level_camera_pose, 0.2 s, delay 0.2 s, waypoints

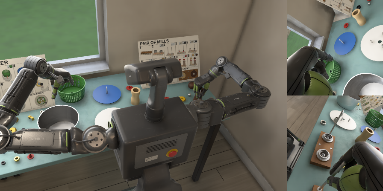R 373 946 1055, -5 97 -22, -98 -9 -18, 0, tips 15 37 125, 16 54 126, 6 44 68, -10 41 60, -21 40 54. L -318 781 872, -8 100 4, -52 0 -85, 72, tips 15 12 123, 16 -105 124, 6 -44 74, -10 -40 66, -21 -39 60. Base. Camera 1079, 4 67 74, 100 -6 0
R593737514495597478402491482000t500500500i500500500m500500500r500500500l500500500 L421695468492600504448500415072t500500500i500500500m500500500r500500500l500500500 B500500500

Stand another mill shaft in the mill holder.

R576731506496597478402492481000t501506498i501493498r500500499l501500501 L421695468493600504448499415071m500500501r500500501
